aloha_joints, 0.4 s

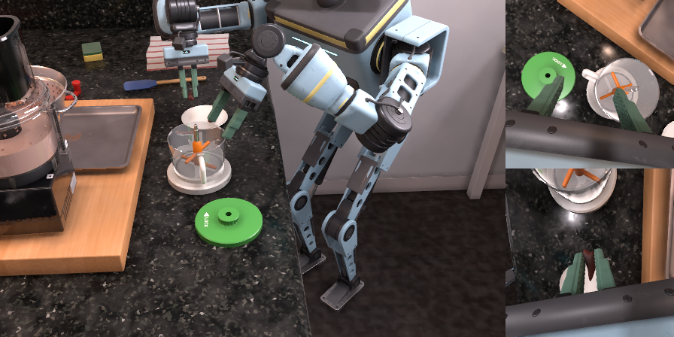R joints 115 29 -61 97 -92 98 6, 541 -94 145, 17 28 -94, 87 -49 0, 16. L joints 114 28 -54 93 -118 98 37, 630 142 193, 54 -15 -83, -28 -96 -1, 72. Torso joints 388. Base. Camera 1238 913 801, -54 -59 -60, -74 68 0
[1.982, 0.490, -0.943, 1.626, -2.058, 1.716, 0.652, 0.65, 2.006, 0.510, -1.066, 1.687, -1.609, 1.718, 0.097, 0.14, 0.388, 0.000, 0.000, 0.000]

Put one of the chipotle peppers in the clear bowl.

[1.851, 0.647, -0.928, 1.643, -2.080, 1.598, 0.544, 0.65, 2.137, 0.203, -1.102, 1.160, -1.594, 1.748, -0.359, 0.08, 0.387, 0.000, 0.000, 0.000]
